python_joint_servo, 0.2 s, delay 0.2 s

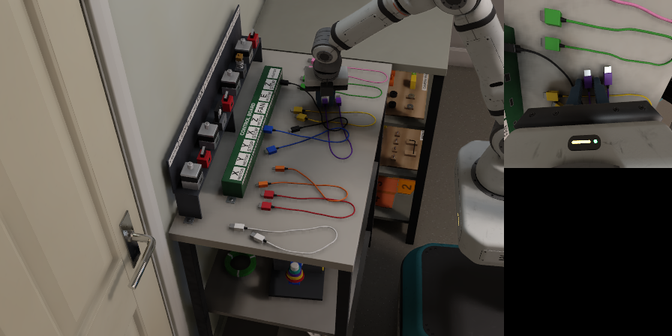R joints 17 24 111 -14 41 75, 528 -180 16, 2 -17 -98, -99 -14 0, 22. Torso joints 400. Base. Camera 438 1260 1314, 14 -66 -73, -99 -15 -6
arm.servo_j([0.296, 0.413, 1.944, -0.241, 0.724, 1.312])
arm.gripper.move(0.022)
torso.move(0.400)
base.move(0.000, 0.000, 0.000)

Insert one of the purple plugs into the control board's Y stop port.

arm.servo_j([0.296, 0.413, 1.945, -0.241, 0.722, 1.313])
arm.gripper.move(0.000)
